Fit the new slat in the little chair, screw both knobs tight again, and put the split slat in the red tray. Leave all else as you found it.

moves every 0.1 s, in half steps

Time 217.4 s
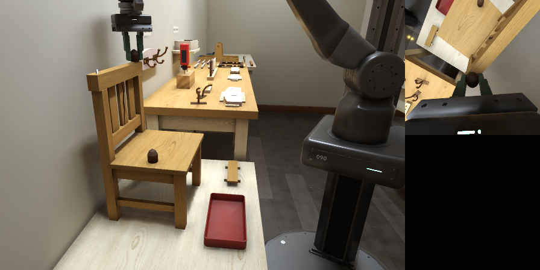C521 R445524475500600500417500445027e533455449

R503498500500386500500
R503498500500386500500
R503500500500386500500
R501500499500386500500
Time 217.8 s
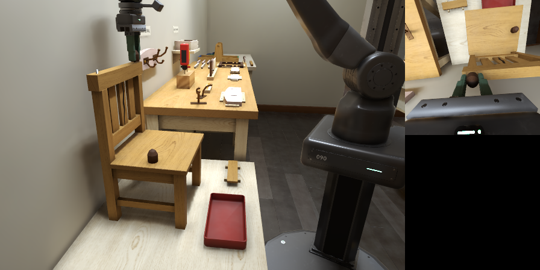C521 R445524475500600500495500400027e534455449

R501500499500386500500
R501500499500386500500
R501500499500386500500
R501500499500384500500
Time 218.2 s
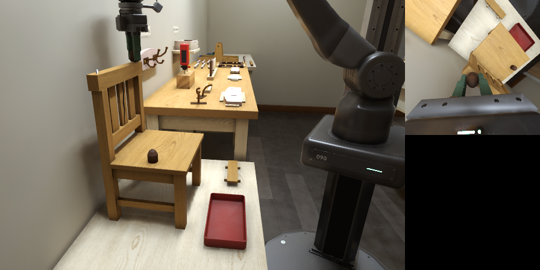C521 R445524475500600500571500429027e533455449

R501500499500384500500
R501500499500394500510
R501500499500434500507
R503498500500484500500
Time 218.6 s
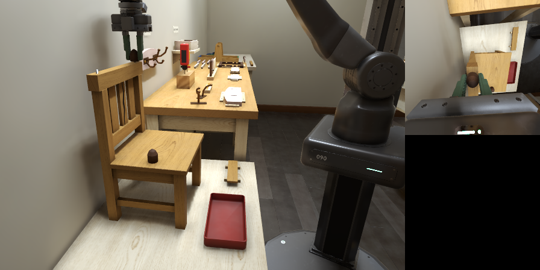C521 R445524475500600500599500489027e533455449

R503498500500542500500
R503498500500586500500
R503498500500608500500
R503498500500614500500
